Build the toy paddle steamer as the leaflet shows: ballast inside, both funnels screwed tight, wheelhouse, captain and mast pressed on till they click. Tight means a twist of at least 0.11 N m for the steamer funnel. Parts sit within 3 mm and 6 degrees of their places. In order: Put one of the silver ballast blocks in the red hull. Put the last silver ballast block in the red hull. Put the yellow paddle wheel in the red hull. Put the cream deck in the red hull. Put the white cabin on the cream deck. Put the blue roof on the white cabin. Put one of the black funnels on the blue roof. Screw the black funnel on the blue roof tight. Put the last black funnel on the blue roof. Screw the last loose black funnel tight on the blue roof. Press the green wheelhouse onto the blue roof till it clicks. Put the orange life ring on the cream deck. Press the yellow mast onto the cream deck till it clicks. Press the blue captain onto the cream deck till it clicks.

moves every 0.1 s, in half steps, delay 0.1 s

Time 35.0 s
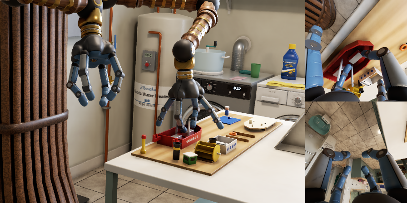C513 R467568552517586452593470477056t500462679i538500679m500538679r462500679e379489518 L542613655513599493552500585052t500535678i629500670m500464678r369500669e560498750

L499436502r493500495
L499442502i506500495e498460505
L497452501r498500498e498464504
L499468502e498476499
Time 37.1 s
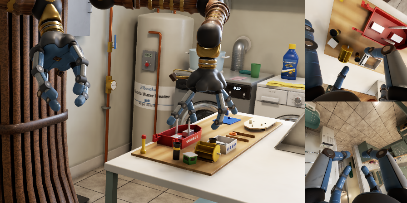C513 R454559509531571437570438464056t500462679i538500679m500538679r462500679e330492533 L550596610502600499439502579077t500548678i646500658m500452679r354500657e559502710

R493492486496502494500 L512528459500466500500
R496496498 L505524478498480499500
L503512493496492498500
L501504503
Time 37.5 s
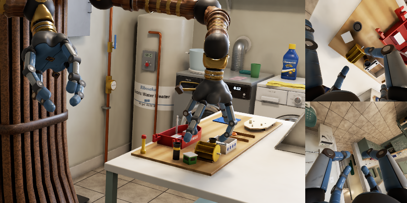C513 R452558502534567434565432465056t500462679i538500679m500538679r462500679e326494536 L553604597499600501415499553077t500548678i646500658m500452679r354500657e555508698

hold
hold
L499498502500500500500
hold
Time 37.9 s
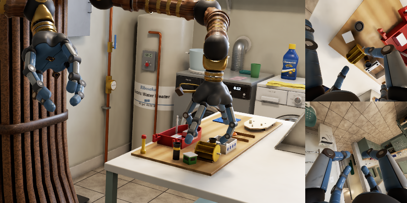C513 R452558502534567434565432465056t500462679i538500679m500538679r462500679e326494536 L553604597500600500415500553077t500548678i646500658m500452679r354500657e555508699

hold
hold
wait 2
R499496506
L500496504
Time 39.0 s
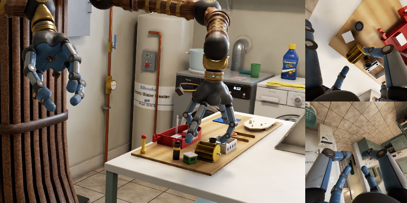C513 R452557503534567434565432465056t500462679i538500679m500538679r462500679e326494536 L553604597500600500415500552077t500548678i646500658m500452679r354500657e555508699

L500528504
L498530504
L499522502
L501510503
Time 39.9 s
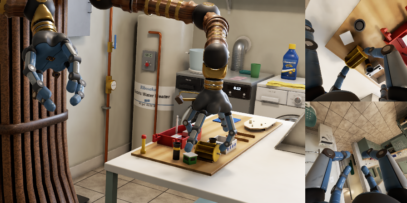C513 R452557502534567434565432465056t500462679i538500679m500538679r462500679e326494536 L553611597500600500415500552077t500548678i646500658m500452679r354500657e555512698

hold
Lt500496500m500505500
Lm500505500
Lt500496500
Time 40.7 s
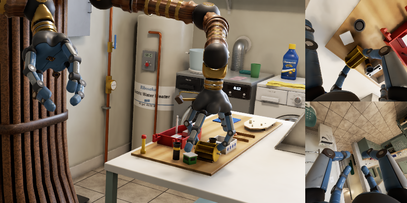C513 R452557502534567434565432465056t500462679i538500679m500538679r462500679e326494536 L553611597500600500415500553064t500542679i646500658m500458679r354500657e554512698

Li492500506r508500506
L501494503500498500500t500488496i492500506r508500506
L501480503i492500506r508500505e500486496
L499460502i492500505r508500505e502476496
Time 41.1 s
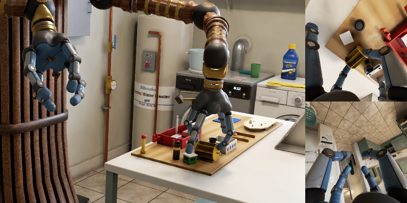C513 R452557502534567434565432465056t500462679i538500679m500538679r462500679e326494536 L553610597500600500415499552060t500541678i636500666m500461678r364500665e554512698

L499438502i492500505r508500505e504466502
L493424506i492500505r507500504e506458507
L470424522i492500505r507500504
L443434538i492500504r506500504
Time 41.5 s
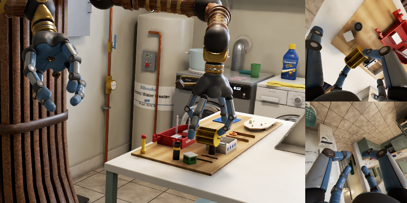C513 R452558502534567434565432465056t500462679i538500679m500538679r462500679e326494536 L553598597500600500415500552060t500541678i627500671m500461678r373500670e556504699

L421458550500500500500e510476535
L406484557r505500503e507486527
L408502557i496500502r507500504e505496522
L417510553e504506520
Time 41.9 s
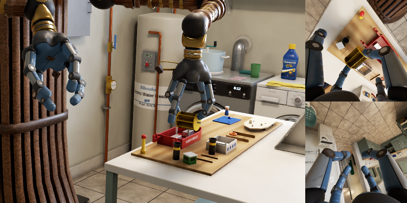C513 R452557503534567434565432465056t500462679i538500679m500538679r462500679e326494536 L534589608501600499415501552060t500541678i619500675m500461678r380500675e558498707

L432518544e502510510
L447522535
L464524526
L478524514
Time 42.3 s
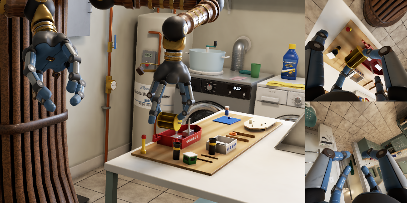C513 R452558502534567434565432465056t500462679i538500679m500538679r462500679e326495536 L521593617501600500415501552060t500541678i616500677m500461678r384500677e559499711

L490516507
hold
L498498504
L498498504500502500500
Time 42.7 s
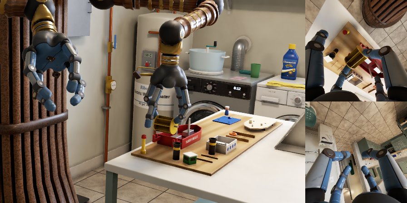C513 R452557502534567434565432465056t500462679i538500679m500538679r462500679e326494536 L519596618500600500415500552060t500541678i616500677m500461678r384500677e559502711

hold
hold
L501512503
L501528503499502502500
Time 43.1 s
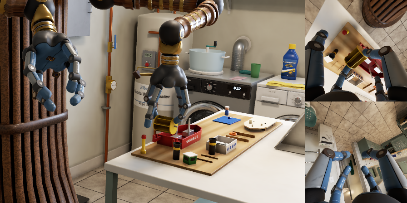C513 R452557502534567434565432465056t500462679i538500679m500538679r462500679e326494536 L519596618500600500415500553060t500541678i616500677m500461678r384500677e559502711

L501534503499504502500
L500530504
L498522504e497510492
L498516504
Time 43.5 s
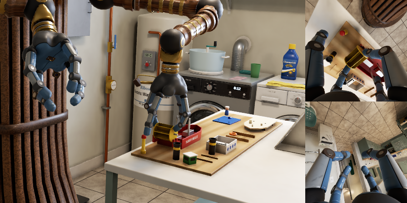C513 R452557502534567434565432465056t500462679i538500679m500538679r462500679e326494536 L519603618499600500416499555060t500541678i616500677m500461678r384500677e559506711

L499508502
L499502502
hold
hold
hold
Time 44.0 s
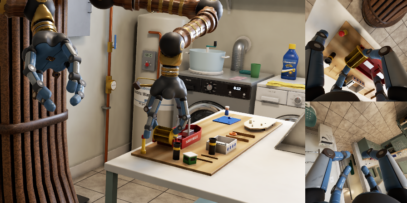C513 R452557502534567434565432465056t500462679i538500679m500538679r462500679e326494536 L519605618499600500416499555060t500541678i616500677m500461678r384500677e558507711

hold
L499500502499498497500
L499502502
L499506502
L499508502
L498508504
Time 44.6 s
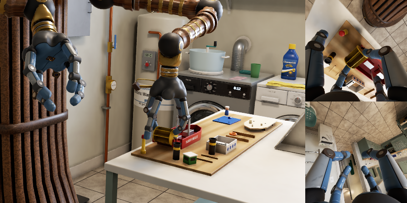C513 R452557502534567434565432465056t500462679i538500679m500538679r462500679e326494536 L519606617501600500416501554060t500541678i616500677m500461678r384500677e558507710

L498506504
L501506503
L501508503
L498508504
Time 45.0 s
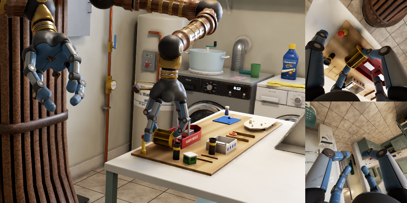C513 R452557502534567434565432465056t500462679i538500679m500538679r462500679e326494536 L519608617500600500416501554060t500541678i616500677m500461678r384500677e558509710

L498506504
hold
hold
Lt500491497m500512496
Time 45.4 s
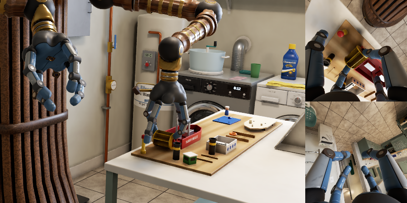C513 R452557502534567434565432465056t500462679i538500679m500538679r462500679e326494536 L519609617500600500416500554060t500541678i616500677m500460678r384500677e558510710

Lt500497499m500504499
Lt500501500m500499500
Lt500502500m500499500
Lt500502500m500499500
Lt500503500m500498500
Lm500497500
Lt500502500
Lt500499500m500496500
L499496502t500499500
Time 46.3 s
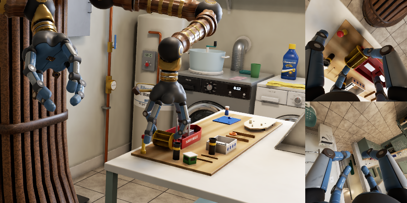C513 R452557502534567434565432465056t500462679i538500679m500538679r462500679e326494536 L519610617501600500416501554067t500545678i616500677m500458678r384500677e558510710

L499494502
Lt500501500i509500496r491500496
L498494504i517500491r483500491
L498480504i517500490r479500487
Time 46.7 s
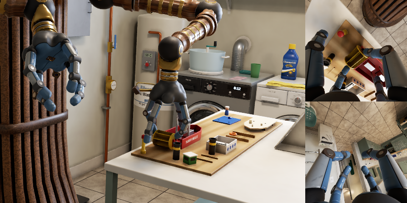C513 R452557502534567434565432465056t500462679i538500679m500538679r462500679e326494536 L519609617501600500416501554070t500544678i618500677m500455678r383500677e558509710

L499466502i514500491r482500487e503476499
L501458503i511500491r488500491
L499458502t500501501i511500491r491500492
L499474502i505500495r494500495
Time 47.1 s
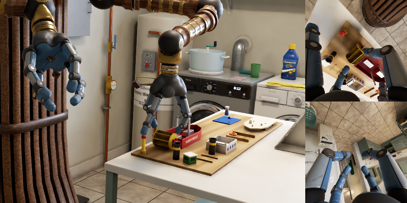C513 R452557503534567434565432465056t500462679i538500679m500538679r462500679e326494536 L519604617501600499416501554071t500545678i636500666m500455678r362500664e559505711

hold
Li505500496
hold
hold
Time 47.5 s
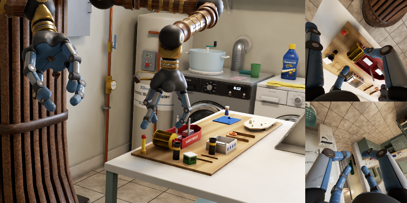C513 R452557502534567434565432465056t500462679i538500679m500538679r462500679e326494536 L519600617501600500416501554072t500546679i638500664m500455678r355500658e559504711

Lt500503501i501500499m500496502r501500501
Lt500518505i491500507m500481505r510500508
Lt500541504i479500513m500459505r522500515
Lt500551500i472500516m500446500r531500518
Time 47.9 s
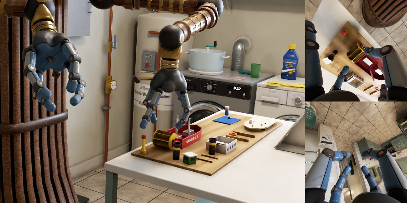C513 R452557502534567434565432465056t500462679i538500679m500538679r462500679e326494536 L519600617501600500416501554082t500551681i641500662m500449681r356500660e559504711

Lt500542496i475500512m500454496r527500514
Lt500525495m500472494
Lt500513496
hold
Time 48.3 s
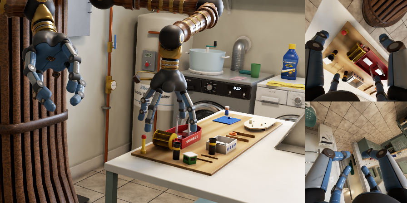C513 R452557502534567434565432465056t500462679i538500679m500538679r462500679e326494536 L519600617500600500416501554191t500605681i612500678m500394680r388500678e559504711

hold
Lt500499500
L500488504t500488500i494500500m500506500r506500500
L500472504t500486500i488500500m500512500r511500500
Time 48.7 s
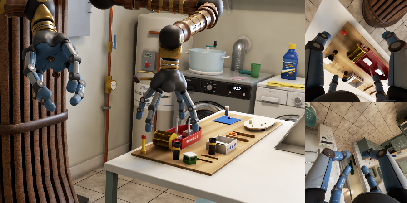C513 R452557502534567434565432465056t500462679i538500679m500538679r462500679e326494536 L519600617501600500416501554195t500611678i610500679m500390679r390500679e559504711

L514466517500498500500t500488500i488500500m500512500r512500500
L537474539500492500500t500493500i489500500m500512500r511500500e508482545
L560486558499486502500t500495500i495500500m500505500r504500500e510486570
R500496504 L575494571499484502500t500496500i495500500m500505500r504500500e509486583
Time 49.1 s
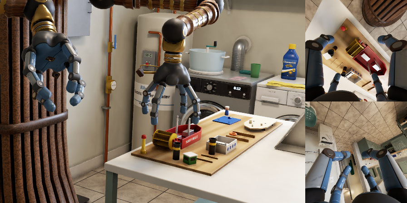C513 R452558502534567434565432465056t500462679i538500679m500538679r462500679e326494536 L523594621501600500414501552172t500596679i596500679m500404679r404500679e560500717

L581500578500482500500t500502500i499500500m500502500r501500500
L584502582500480500500t500502501i492500501m500509501r509500501
L584506582500482500500t500501500i498500500m500501500r501500500e496498586
L585508580503482499500m500502500r501500500e494492581
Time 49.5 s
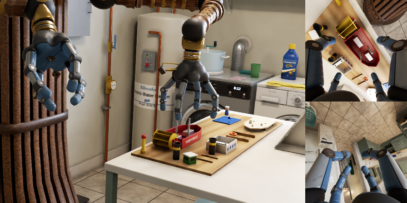C513 R452557503534567434565432465056t500462679i538500679m500538679r462500679e326494536 L538593635500600499409500541166t500594679i593500679m500408679r406500679e561499738

L583508579503480499500t500492501i492500501m500508501r507500501e490498575
L583510579500480500500t500498500i501500500m500498500r500500499e488502571
L584512582500482500500t500496500i496500500m500503500r504500500e485504572
L584512582501482498500t500501499i505500499m500494499r496500499e485502563
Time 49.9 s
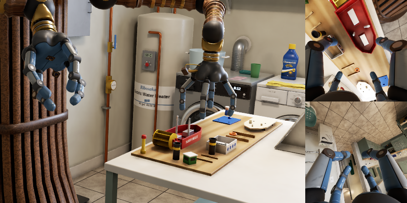C513 R452557502534567434565432465056t500462679i538500679m500538679r462500679e326494536 L560596655500600499403500525155t500589680i586500680m500415680r413500680e559498756

L584512582501480498500e484504554
L583512579500482500500e484506550
L583514579500482500500t500501500e485506544
L582516581501482498500e485512537
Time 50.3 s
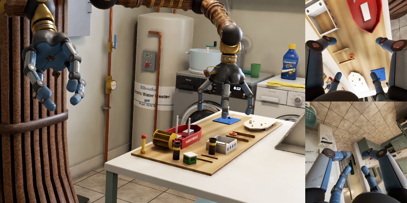C513 R452557503534567434565432465056t500462679i538500679m500538679r462500679e326494536 L579599672499600500401499512161t500590679i590500679m500410679r410500679e555499770

L582516581501482498500e487512534
L583518579501480498500e487514529
L583516579501480498500e491514520
L583516579501482498500e491514516
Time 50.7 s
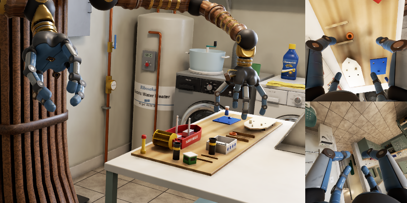C513 R452558503534567434565432465056t500462679i538500679m500538679r462500679e326495536 L597603690499600500400499497162t500591679i591500679m500409679r409500679e552501779

L578522575501482498500e493522510
L573520568501484498500e497518503
L560522558501486498500e499520497
L551516547501488498500e501516494
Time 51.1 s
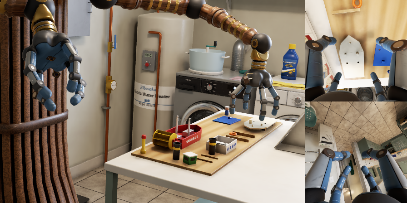C513 R452557503534567434565432465056t500462679i538500679m500538679r462500679e326495536 L615608706499600500401499484162t500591679i591500679m500409679r409500679e550505781

L536518536501492498500e501516492
L524520524501494498500e502516490
L514514513
hold
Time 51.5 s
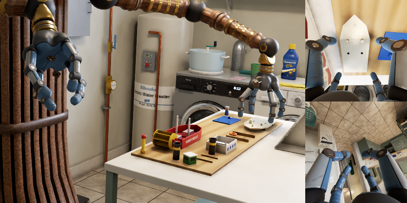C513 R452557503534567434565432465056t500462679i538500679m500538679r462500679e326494536 L624612715499600500403499477162t500591679i591500679m500409679r409500679e550508781

hold
hold
hold
L499498502
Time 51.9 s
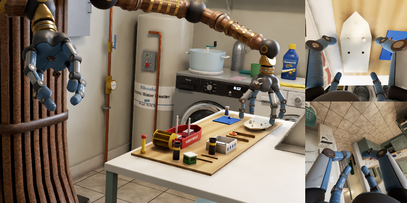C513 R452557503534567434565432465056t500462679i538500679m500538679r462500679e326494536 L625613715500600500403500476162t500591679i591500679m500409679r409500679e550509780

hold
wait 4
L496498500
L496498498
hold
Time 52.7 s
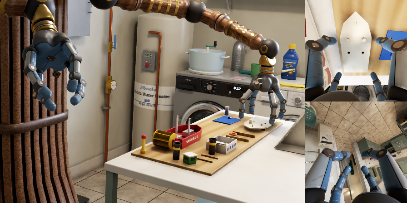C513 R452557503534567434565432465056t500462679i538500679m500538679r462500679e326494536 L624613715500600500403500476162t500591679i591500679m500409679r409500679e550509780

hold
hold
L499514502
L499528502499500497500
L498530499
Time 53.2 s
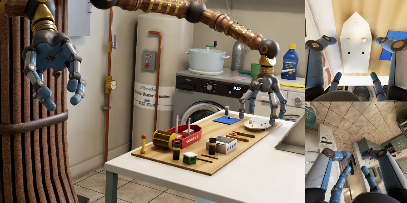C513 R452557503534567434565432465056t500462679i538500679m500538679r462500679e326494536 L625614715500600500403500476162t500591679i591500679m500409679r409500679e550510780

L497520501
L499510502
L499502502
hold
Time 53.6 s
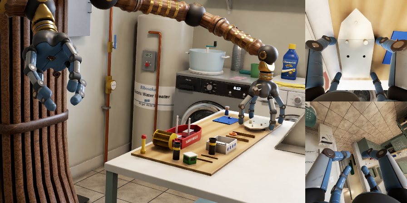C513 R452557503534567434565432465056t500462679i538500679m500538679r462500679e326494536 L625619715500600500403500476162t500591679i591500679m500409679r409500679e550513779

hold
Lt500496500i497500500m500503500r503500500
Lt500494500i495500500m500505500r505500500
Lm500505500
Li495500500m500505500r505500500
Li495500500m500505500r505500500
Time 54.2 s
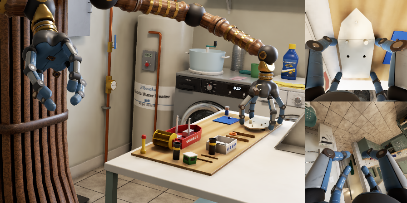C513 R452557503534567434565432465056t500462679i538500679m500538679r462500679e326494536 L625619715501600500403501476151t500585679i586500679m500414679r414500679e550513779

Lt500499500i495500500m500505500r505500500
Lt500498500i495500500m500505500r505500500
Lt500497500i495500500m500501500r501500500
Lt500496500i499500500
Lt500497500i495500500m499506500r506500500
Lt500493500i487500500m499514500r514500500
Lt500488500i479501499m499522499r521499499
Lt500487500r520498499
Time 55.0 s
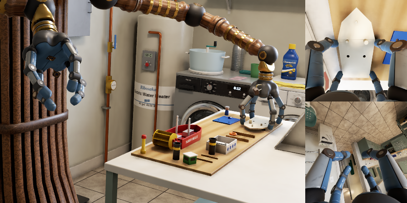C513 R452557503534567434565432465056t500462679i538500679m500538679r462500679e326494536 L625619715501600500403501476145t500583679i581499679m501418679r418501679e550513779

hold
Li483503500r518496500
Lm497518500
Li483504500m496518500
Lr518495499
hold
Li483505499
hold
L497496501
L497480501i483506499m495518499r518494499
L495462498500504500500e505476498
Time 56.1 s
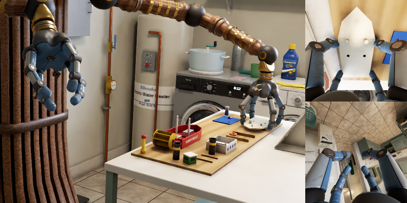C513 R452557503534567434565432465056t500462679i538500679m500538679r462500679e326494536 L625619715501600500403501476141t500582679i578499679m502422679r421502679e550513780

L475456482500522500500e503468503
L453458463500544500500i483506499m494517499e503472503
L433464448499562502500e501480503
L424468439501574503500e504478495
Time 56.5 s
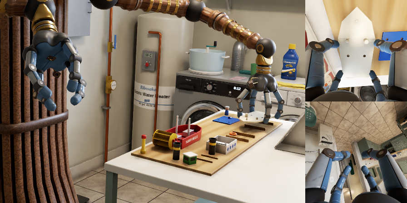C513 R452557503534567434565432465056t500462679i538500679m500538679r462500679e326494536 L621612712501600500401501488141t500582679i578499679m502422679r421502679e550507782

L419472437502578501500i483507499m493518499r518493499e508480488
L418474434499580502500e509480484
L418476434499580502500e509482480
L415480435501580503500e511490476
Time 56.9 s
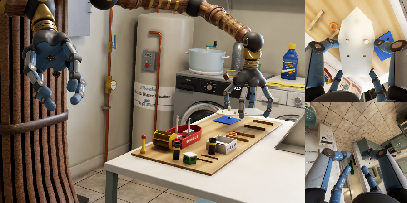C513 R452557503534567434565432465056t500462679i538500679m500538679r462500679e326494536 L603605696501600500414501550141t500582679i578499679m502422679r421502679e550501781

L418478434499580502500e515488467
L417484436499580502500i483508499m492517499r518492499e516486465
L418480434501580503500e518486460
L418482434501580503500e519492454
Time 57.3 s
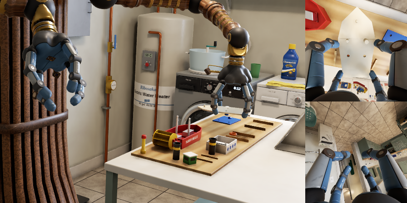C513 R452557503534567434565432465056t500462679i538500679m500538679r462500679e326494536 L584601682501600500460500592141t500582679i578499679m502422679r421502679e553497776

L418484434499580502500e517496453
L417486436499578502500e518490446
L416486438501578503500i483509499m491518499e518490440
L417486436501580503500e517496438
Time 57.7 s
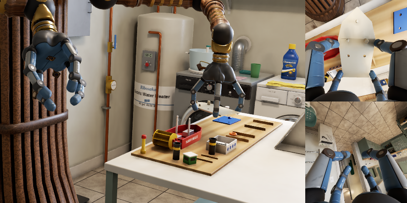C513 R452557503534567434565432465056t500462679i538500679m500538679r462500679e326494536 L566598667500600500521500598141t500582679i578499679m502422679r421501679e556495766

L419490437499580502500e515498432
L421492438499578502500e514496430
L427492443499572502500e512502431
L433498450499564502500e508506433
